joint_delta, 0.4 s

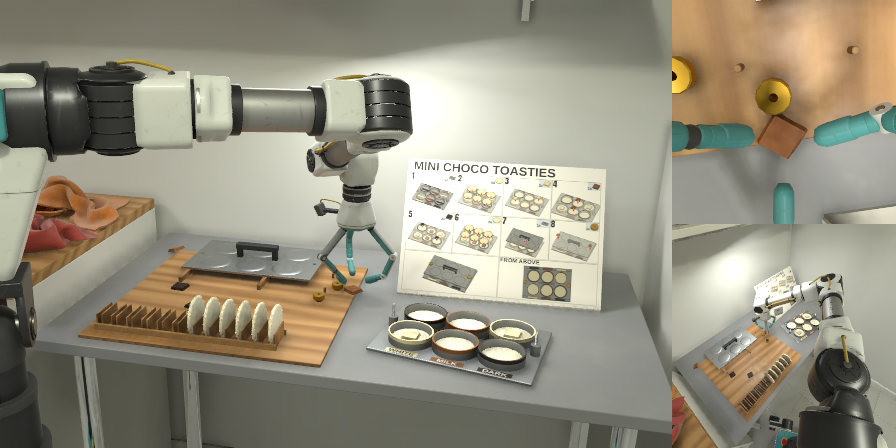R joints 93 94 -116 99 86 -65 72, 366 -659 772, 0 0 -100, 41 -91 -1, 46, tips 0 -29 167, 25 15 167, -26 15 168. Torso joints 345. Base. Camera -1042 -249 1421, 92 -24 -32, -25 -97 1

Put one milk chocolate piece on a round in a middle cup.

R475484483490494544516499t500500500i500500500m500500500 B500500500
